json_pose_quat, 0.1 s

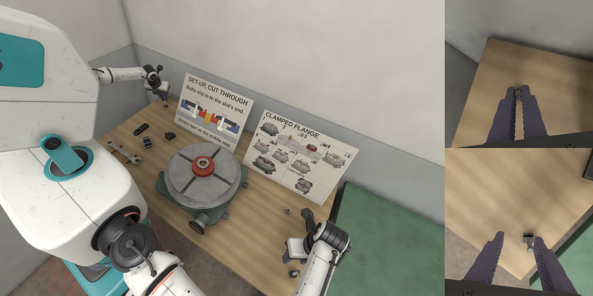R 346 -565 115, 0 1 -100, 59 -80 -1, 48. L 688 464 66, 36 20 -91, 48 -88 0, 10. Base. Camera 59 -430 862, 53 36 -77, 61 -79 6
{"right": {"position": [0.346, -0.565, 0.115], "rotation": [0.005, -0.950, -0.313, -0.002], "gripper": 0.048}, "left": {"position": [0.688, 0.464, 0.066], "rotation": [0.052, -0.948, -0.242, -0.201], "gripper": 0.010}, "base": [0.000, 0.000, 0.000]}

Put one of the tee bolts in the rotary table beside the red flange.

{"right": {"position": [0.340, -0.600, 0.110], "rotation": [0.001, -0.975, -0.221, 0.000]}, "left": {"rotation": [0.053, -0.948, -0.242, -0.202], "gripper": 0.000}}
